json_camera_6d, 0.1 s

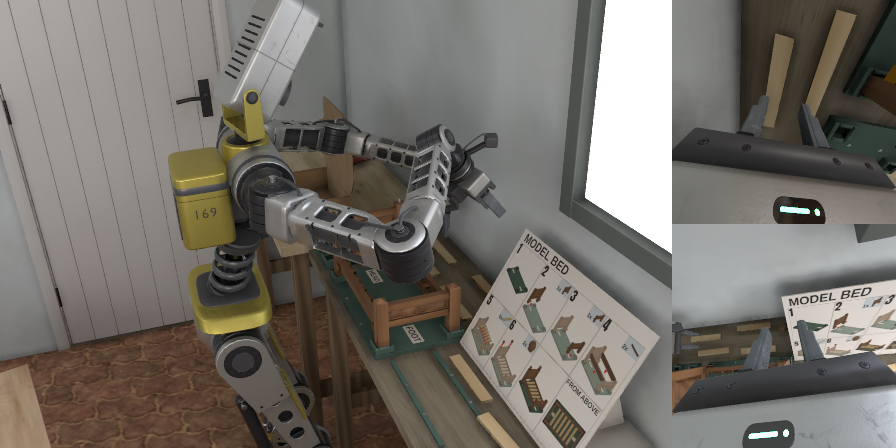R 323 -36 1426, 64 55 53, 36 39 -85, 36. L 278 27 1923, 6 89 44, -96 17 -21, 42. Base. Camera 933, -6 -90 -44
{"right": {"position": [0.323, -0.036, 1.426], "rotation": [0.677, -0.734, -0.052, 0.359, 0.391, -0.847], "gripper": 0.036}, "left": {"position": [0.278, 0.027, 1.923], "rotation": [0.265, 0.414, -0.871, -0.962, 0.169, -0.213], "gripper": 0.042}, "base": [0.000, 0.000, 0.000]}

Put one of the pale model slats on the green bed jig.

{"right": {"position": [0.323, -0.036, 1.426], "rotation": [0.677, -0.734, -0.052, 0.359, 0.392, -0.847], "gripper": 0.036}, "left": {"position": [0.289, 0.050, 1.935], "rotation": [0.268, 0.412, -0.871, -0.961, 0.172, -0.214], "gripper": 0.042}, "base": [0.000, 0.000, 0.000]}
